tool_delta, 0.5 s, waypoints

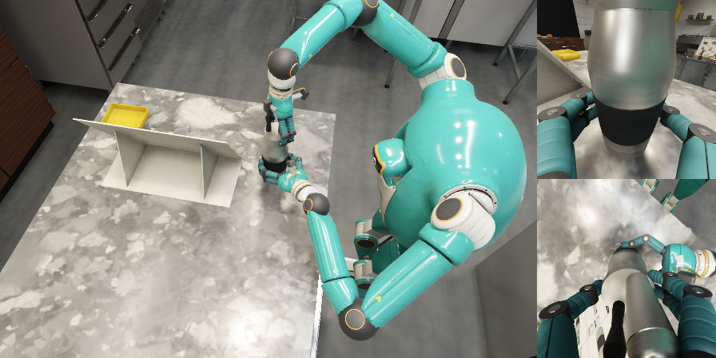R 44 788 706, -1 100 0, 47 0 -89, 59, tips 0 -37 145, 12 37 146, -12 40 146. L 40 917 700, -47 26 85, 88 0 48, 71, tips 0 47 145, 12 -42 147, -12 -41 146. Base. Camera 1912, 2 82 57, 100 -2 0

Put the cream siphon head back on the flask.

R500504502499501608485t500536488i500472493m500472494 L500501501500500501485t500462492i500531493m500532494 B500500500
